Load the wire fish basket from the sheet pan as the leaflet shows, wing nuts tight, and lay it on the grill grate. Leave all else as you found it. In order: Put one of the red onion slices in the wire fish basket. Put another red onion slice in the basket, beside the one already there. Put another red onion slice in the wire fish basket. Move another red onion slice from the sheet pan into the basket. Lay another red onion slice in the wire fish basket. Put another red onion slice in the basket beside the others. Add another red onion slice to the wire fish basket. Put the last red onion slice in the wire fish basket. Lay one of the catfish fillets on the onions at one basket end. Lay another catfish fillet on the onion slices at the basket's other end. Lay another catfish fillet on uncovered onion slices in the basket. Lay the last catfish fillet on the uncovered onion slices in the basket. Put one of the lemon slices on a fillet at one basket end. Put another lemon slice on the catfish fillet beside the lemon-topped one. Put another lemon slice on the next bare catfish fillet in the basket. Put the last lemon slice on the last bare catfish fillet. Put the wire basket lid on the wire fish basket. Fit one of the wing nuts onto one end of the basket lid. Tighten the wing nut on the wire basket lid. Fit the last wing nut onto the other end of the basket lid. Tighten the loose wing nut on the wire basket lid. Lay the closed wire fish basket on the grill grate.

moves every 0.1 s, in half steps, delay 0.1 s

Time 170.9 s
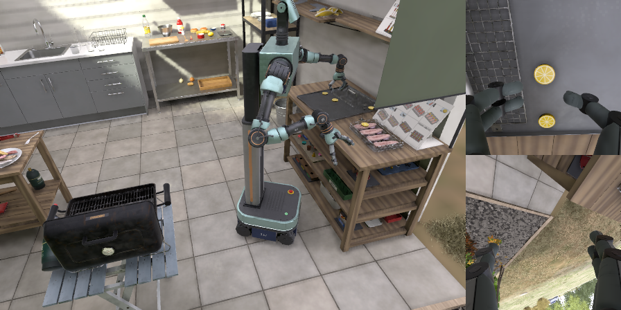C536 R627728560555582483568468566126t500425646i512574647m488574647e518701563 L686745789501600500402501478052t500535632i512466633m488466634e608671779

L496566498499498502500t500499499i500501498m500501498
L497580497t500499500i500502499m500501499
L498572495t500497499i500503499m500503499
L497554497t500500499i500499500m500500499
L497538501i500499500m500499500
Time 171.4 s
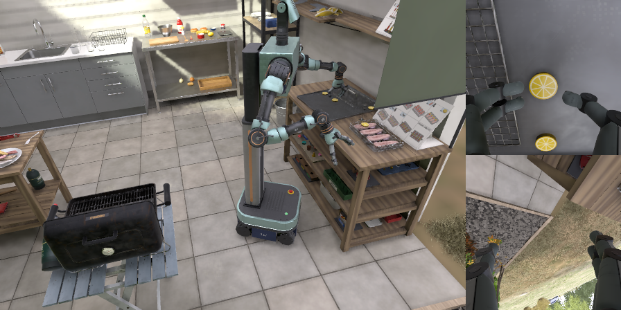C536 R627728559555582483568468566126t500425646i512574647m488574647e518701563 L686760788499600499403499477048t500533631i512468632m488468632e611682771

L496528500t500502500
L497514501m500499500
hold
hold
hold
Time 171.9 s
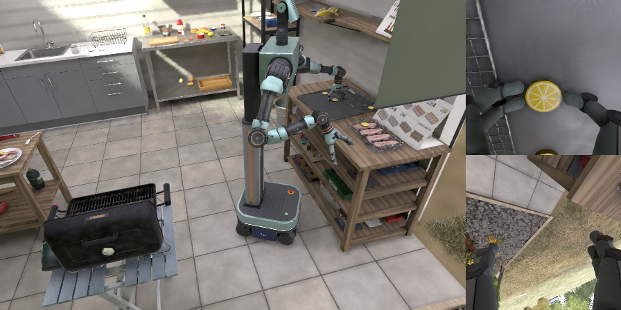C536 R627728559555582483568468566126t500425646i512574647m488574647e518701563 L686767788500600500403500477049t500534631i512467632m488467632e613684768

Lt500496499i500504499m500504499
Lt500495499i500505499m500505499
hold
Li500505500m500505500
Li500505500m500501500
Li500501500
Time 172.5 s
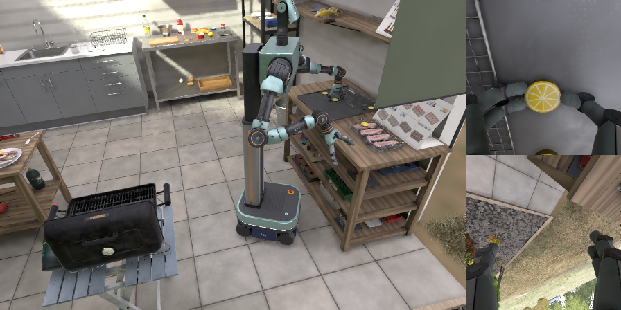C536 R627728559555582483568468566126t500425646i512574647m488574647e518701563 L686767788500600500403500477041t500530630i512472631m488471631e613684768

Lt500495498i500501499m500501499
L498498499t500493498i500502499m500503499
L498496499t500492497i500503498m500505498
L498486499t500494498i500504498
L498474499
L498454499i500504499
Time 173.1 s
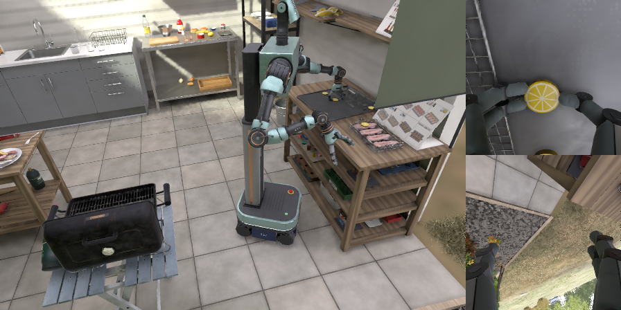C536 R627728559555582483568468566126t500425646i512574647m488574647e518701563 L686766788500600500403500477039t500528629i512473630m488471630e612684768

L499440493
L504430469
L509438439
L513458408
L515480393
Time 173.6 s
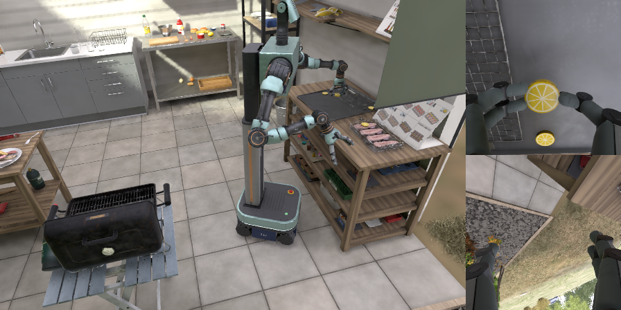C536 R627728560555582483568468566126t500425646i512574647m488574647e518701563 L687753782500600500403500477038t500528629i512473630m488472630e609679774

L518490386
L519492384
L517492383
L516492387500502500500
L517490383
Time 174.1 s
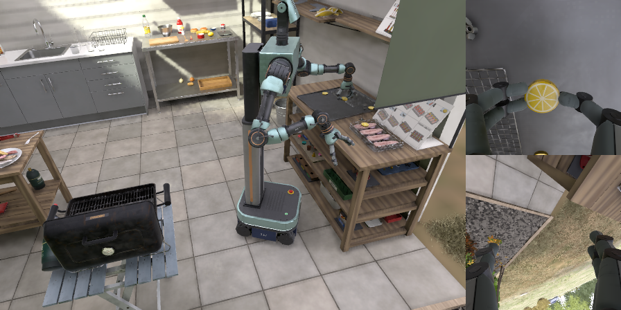C536 R627728559555582483568468566126t500425646i512574647m488574647e518701563 L692750754500600500403500477038t500528629i512473630m488472630e612690762

L519492384
L519492384
L517492385
L517492385
L518492388
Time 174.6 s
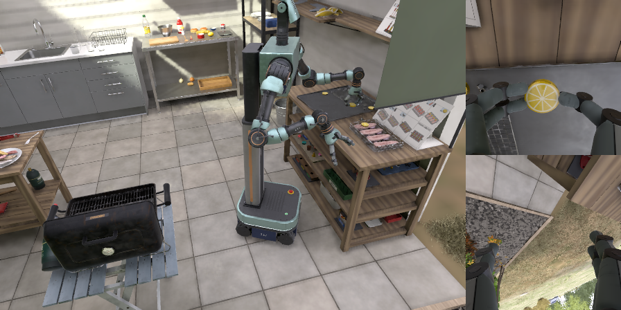C536 R627728559555582483568468566126t500425646i512574647m488574647e518701563 L697748725500600500402500478038t500528629i512473630m488472630e619700739

L518492388
R497498501 L518492386
L518492388
L518492388500502500500
L517492385
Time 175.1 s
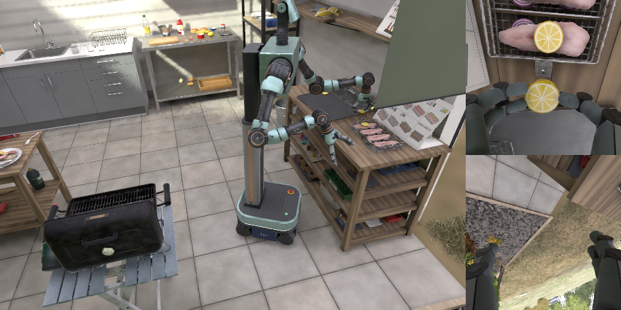C536 R627728559555582483568468566126t500425646i512574647m488574647e518701563 L702747696500600500402500478038t500528629i512473630m488472630e626701714

L517492390
L516492396
L515492404
L510494426
L506494450
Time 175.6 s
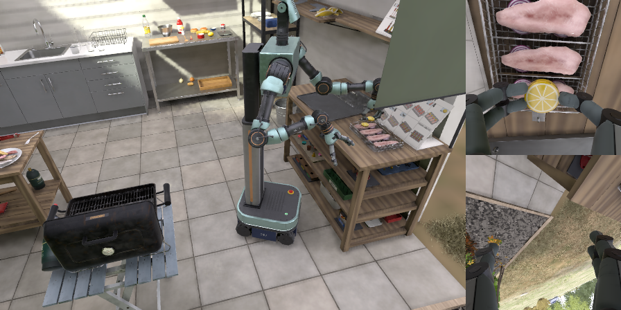C536 R627728559555582483568468566126t500425646i512574647m488574647e518701563 L707745668499600501402499479038t500528629i512473630m488472630e632692693

L503496477
hold
hold
hold
hold
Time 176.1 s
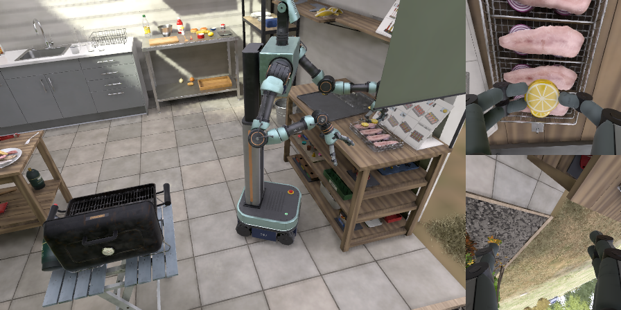C536 R627728559555582483568468566126t500425646i512574647m488574647e518701563 L708745661500600500402500479038t500528629i512473630m488472630e634689689

hold
L498500504
L499500506
hold
hold
hold
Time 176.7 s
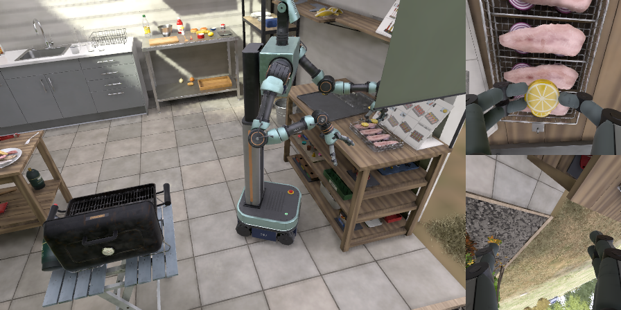C536 R627728559555582483568468566126t500425646i512574647m488574647e518701563 L708745662500600500402500479038t500528629i512473630m488472630e634689689

L497512501
L496528500
L495548502
L496558500
L497552501499500497500
L497542501
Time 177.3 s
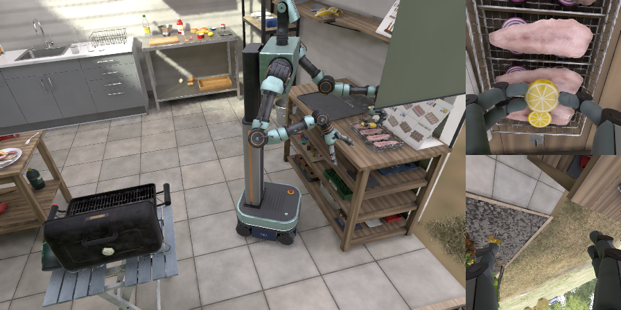C536 R627728559555582483568468566126t500425646i512574647m488574647e518701563 L708754662499600500402499479038t500528629i512473630m488472630e634689689

L497528503
L497520501
L499510502
hold
hold
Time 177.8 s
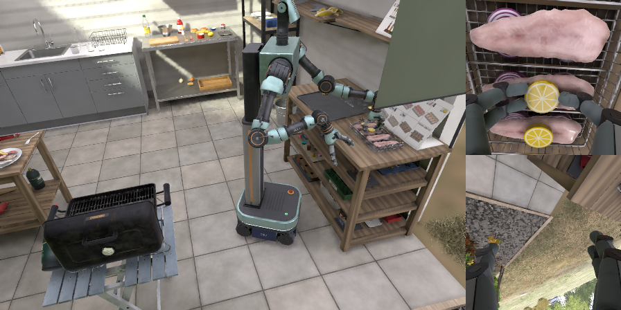C536 R627728559555582483568468566126t500425646i512574647m488574647e518701563 L708762661500600500402500479038t500528629i512473630m488472630e634689690

hold
Lt500497499i500503499m500504499
Lt500499500i500501500m500501500
Lt500501500i500499500m500499500
Lt500502500i500498500m500498500
Lt500503500i500496500m500496501
Lt500504501i500495501m500496503
Lt500505503i500495503m500495505
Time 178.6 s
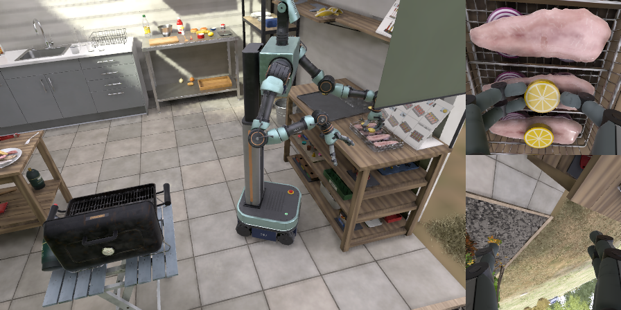C536 R627728559555582483568468566126t500425646i512574647m488574647e518701563 L708762662501600500402500479043t500530630i512471630m488470630e634689690

Lt500504502m500494505
L497498501
L497488501m500494504
L499474502m500494503
L498452504m500498501
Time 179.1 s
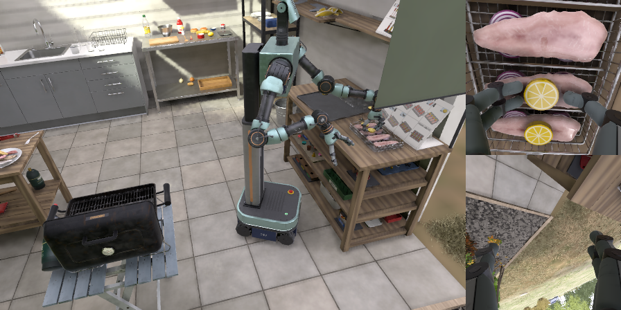C536 R627728559555582483568468566126t500425646i512574647m488574647e518701563 L707760661501600500402501479053t500535632i512466633m488464636e634689690

L496436509499502502500m500502497
L492440529499512502500m500504497
L491452553500520500500
L487470571500526500500
L489480576500528500500
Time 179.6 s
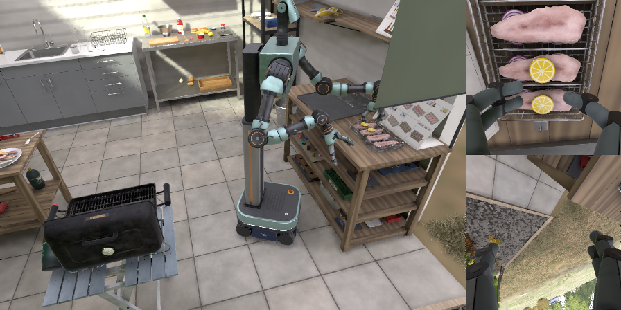C536 R627728559555582484568468566126t500425646i512574647m488574647e518701563 L706747668501600500401501488052t500535632i512466633m488466634e631693693

L490490563502522501500
L493492541502514501500
L494496519499508502500
hold
hold
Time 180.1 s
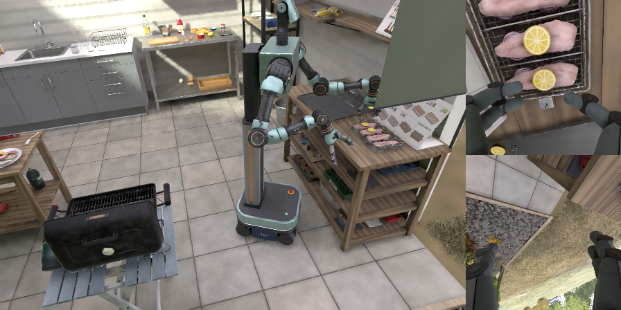C536 R627728559555582483568468566126t500425646i512574647m488574647e518701563 L705745680500600500400500503052t500535632i512466633m488466634e629697701

L499498502
hold
B498505502
B495513505
B491523509
B488532512
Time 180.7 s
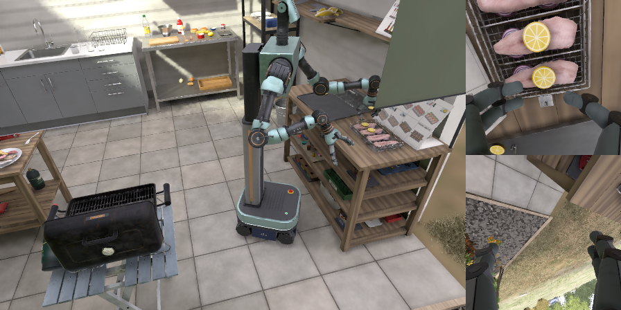C536 R627728561555582484568467566126t500425646i512574647m488574647e518701565 L705745682500600500400500502052t500535632i512466633m488466634e628697704

B485540515
B481548518
B478554521
B476559523
B475563524
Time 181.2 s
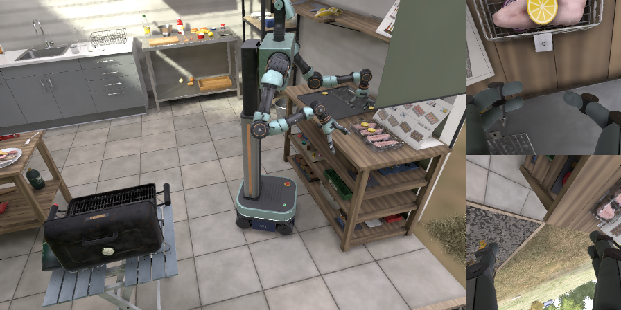C536 R630728585556582487564468569126t500425646i512574647m488574647e522701586 L702745710500600500400500498052t500535632i512466633m488466634e624697732

B474566525
B473567526
B472568527
B473566526
B475563525
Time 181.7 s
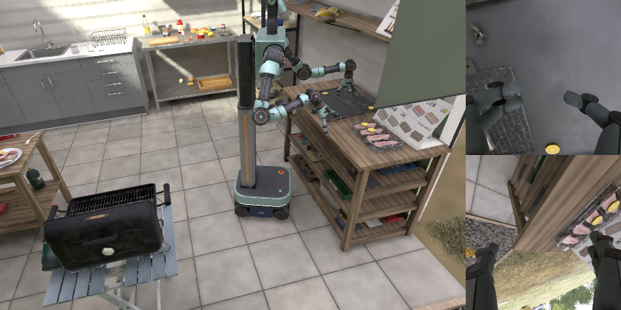C536 R633728629557582492558468575126t500425646i512574647m488574647e525701620 L693745759500600500401500489052t500535632i512466633m488466634e613697775

B477559523
B479554521
B481547518
B484541516
B487532512
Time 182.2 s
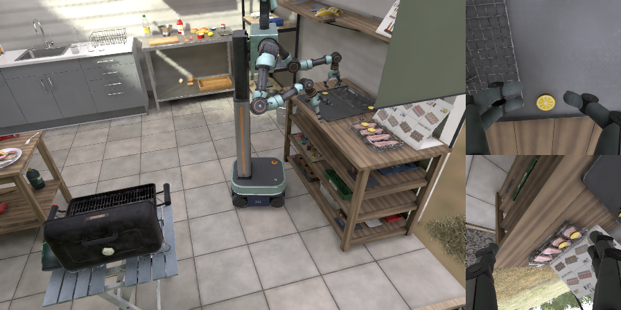C536 R632728672557582496551468580126t500425646i512574647m488574647e525701650 L680745807500600499402500480052t500535632i512466633m488466634e601697811

B491522509
B495514506
hold
hold
hold
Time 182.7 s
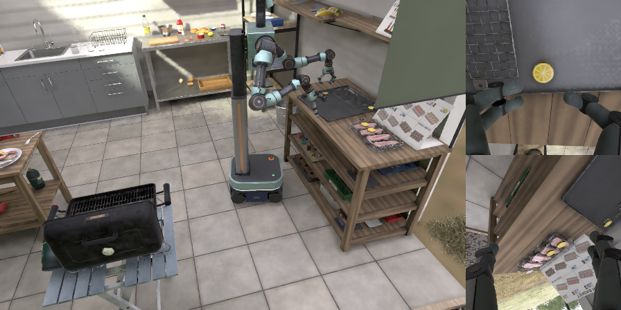C536 R630728686557582498549468581126t500425646i512574647m488574647e524701661 L674745823500600499403500477052t500535632i512466633m488466634e595697824

hold
hold
hold
hold
hold
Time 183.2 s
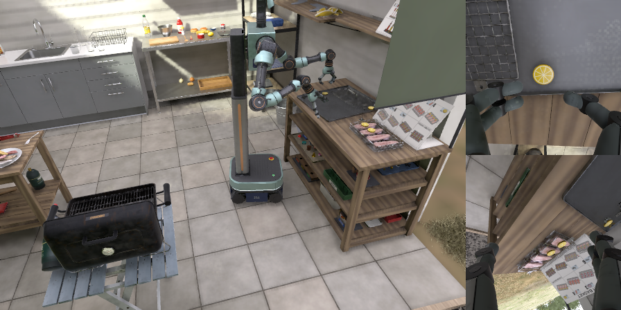C536 R630728685557582498549468581126t500425646i512574647m488574647e524701661 L674745822500600500403500477052t500535632i512466633m488466634e595697823

hold
hold
L497518501t500499499i500501498m500501498
L497540501t500499501i500502500m500501500
L498566499t500499500i500501499m500501499
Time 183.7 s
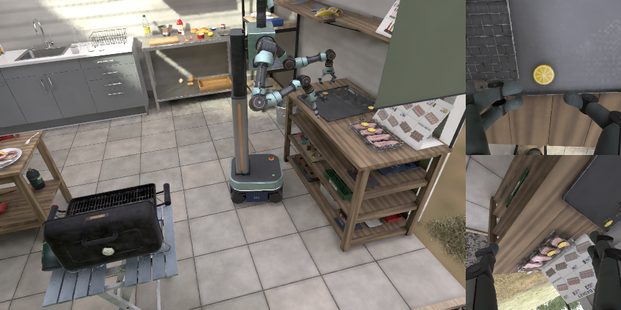C536 R630728685557582498549468581126t500425646i512574647m488574647e524701661 L675746822500600500403500477052t500535632i512466633m488466633e595697823

L498578499
L498572499t500500499m500500499
L498552499
L498536499501500498500
L497528501
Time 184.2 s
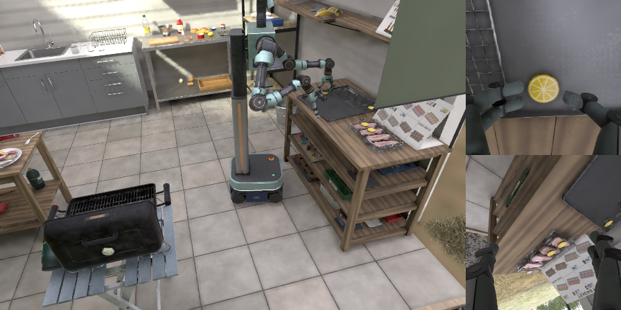C536 R630728685557582498549468581126t500425646i512574647m488574647e524701661 L675763822500600500403500477050t500534631i512467632m488467632e595697823

L497516501
hold
hold
hold
Lt500495499i500505499m500505499
hold
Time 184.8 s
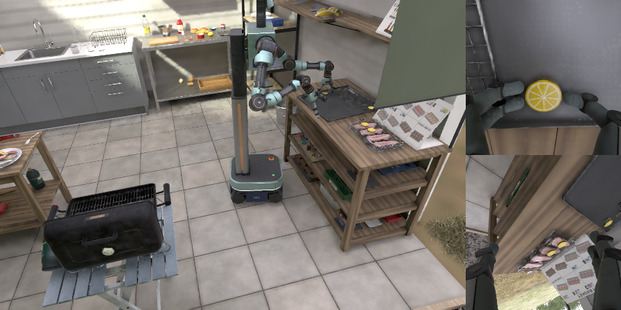C536 R630728685557582498549468581126t500425646i512574647m488574647e524701661 L675767822500600500403500477050t500534631i512467632m488467632e595697823

hold
Li500506499m500506499
Lm500501500
Lt500496499i500501499m500501499
Lt500493498i500501499m500502499
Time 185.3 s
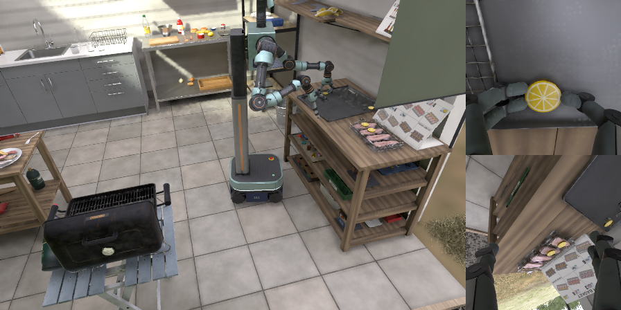C536 R630728685557582498549468581126t500425646i512574647m488574647e524701661 L674767822500600500403500477041t500530630i512473631m488472631e595697823

Lt500491498i500502499m500504499
L499492502t500493498i500504499
L499482502m500505499
L499466502
L499448502
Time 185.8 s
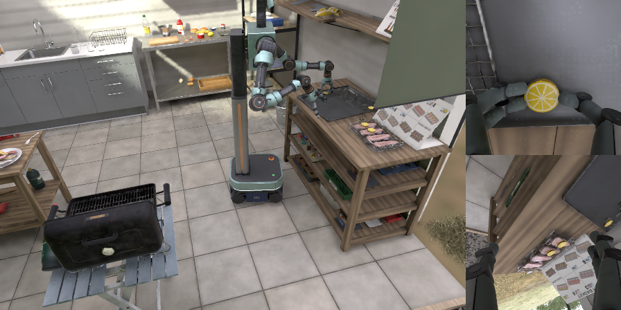C536 R630728685557582498549468581126t500425646i512574647m488574647e524701661 L674766822500600500403500477038t500527630i512472631m488471631e595697823

L500436504500494500500
L503432512500482500500
L508442521500464500500
L512456529500444500500
L514470534499432502500
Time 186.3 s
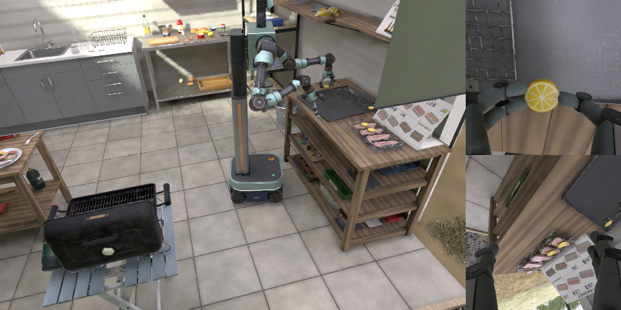C536 R630728685557582498549468581126t500425646i512574647m488574647e524701661 L675751824501600500406501465038t500527630i512472631m488471631e596697824

L517474538499428502500
L515478535500434500500
L512482529500446500500
L506488518500464500500
L502492510
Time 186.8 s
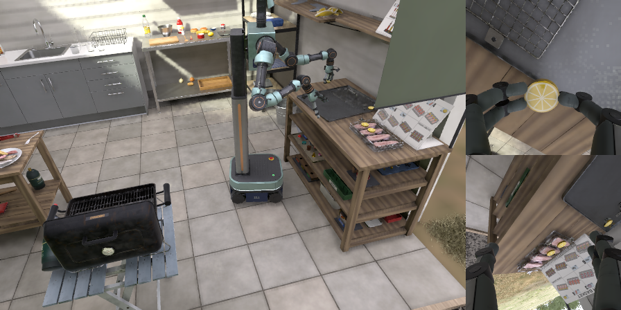C536 R630728686557582498549468581126t500425646i512574647m488574647e524701661 L680746832500600500440500420038t500527630i512472631m488471631e600693830

L499496502501496498500
hold
hold
L497500501
B501499497
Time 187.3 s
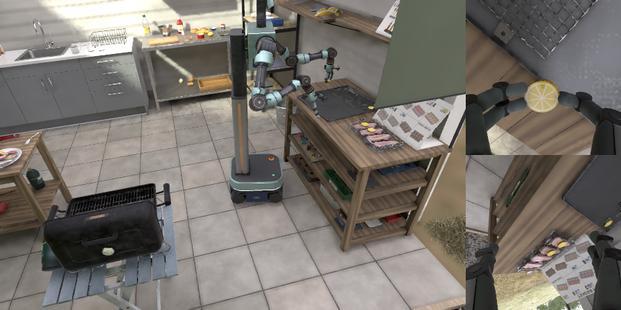C536 R630728685557582498549468581126t500425646i512574647m488574647e524701661 L680745833500600500446500416038t500527630i512472631m488471631e600692830

B505496490
B510491478
B515486466
B520481454
B524477444
